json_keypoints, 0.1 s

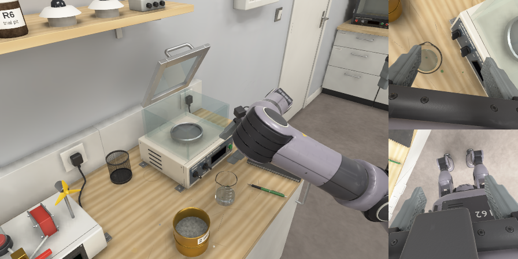R 340 28 395, 0 0 -100, 0 -100 0, 94. L 345 506 194, 9 61 -79, 98 9 17, 94. Camera -318 659 708, 83 -6 -55, -7 -100 -1
{"right": {"points": [340.2, 27.7, 515.3, 340.2, 84.8, 395.3, 340.1, -29.2, 395.2]}, "left": {"points": [334.5, 433.8, 288.8, 400.7, 511.3, 203.7, 289.1, 501.6, 184.0]}}

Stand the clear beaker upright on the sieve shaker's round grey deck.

{"right": {"points": [340.2, 27.7, 515.2, 340.3, 84.7, 395.2, 340.2, -29.3, 395.2]}, "left": {"points": [317.6, 419.6, 246.6, 376.7, 496.5, 156.0, 263.2, 492.0, 149.5]}}
